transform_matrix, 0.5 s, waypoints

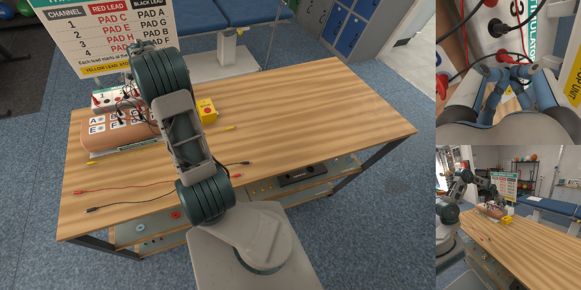R 749 146 942, 52 -9 -85, 46 -81 37, 5, tips 0 -9 154, 16 0 157, 0 16 158, -8 0 154. Base. Head -18 56. Camera 6 141 1526, 53 -17 -83, -31 -95 0
matrix: 0.716 0.460 0.525 0.749 0.585 -0.806 -0.092 0.146 0.380 0.373 -0.846 0.942; gripper: 0.005; thumb: 0.000 -0.009 0.154; index: 0.016 0.000 0.157; middle: 0.000 0.016 0.158; ring: -0.008 0.000 0.154
base: 0.000 0.000 0.000
head: -0.316 0.975

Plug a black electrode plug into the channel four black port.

matrix: 0.719 0.463 0.518 0.750 0.586 -0.805 -0.093 0.146 0.374 0.370 -0.850 0.944; gripper: 0.000; thumb: 0.000 -0.002 0.150; index: -0.004 0.000 0.146; middle: 0.000 -0.005 0.146; ring: 0.003 0.000 0.147
head: -0.314 0.974
